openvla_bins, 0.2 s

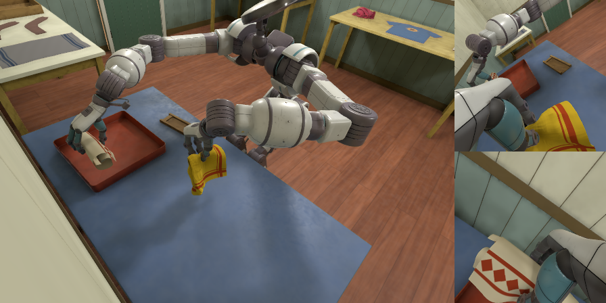R -529 -23 1016, -18 77 61, -67 36 -65, 56, tips 21 15 153, 30 92 155, 5 91 155. L -100 9 935, -4 74 67, 75 47 -47, 1, tips 22 -38 153, 30 -59 154, 6 -60 154. Base. Camera 877, 8 -71 -70

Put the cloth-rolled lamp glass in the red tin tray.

101 124 136 126 126 126 89 128 128 128 128 128 128 128 128 128 107 118 131 128 129 127 0 128 128 128 128 128 128 128 128 128 128 128 128
